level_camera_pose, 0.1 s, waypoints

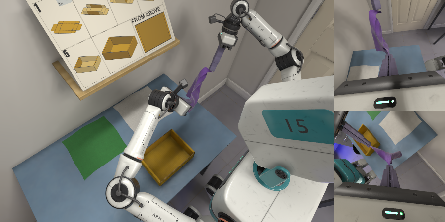R 222 653 660, -23 93 -28, 12 32 94, 1. L 109 727 519, 46 73 50, 71 2 -70, 2. Base. Camera 969, 2 84 54, 100 -2 0
R556663415477593472512532594001 L527682380546573550571502430002 B500500500

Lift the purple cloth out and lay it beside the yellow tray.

R556665416478594473501528596001 L526680380544577546570503429000 B499500500
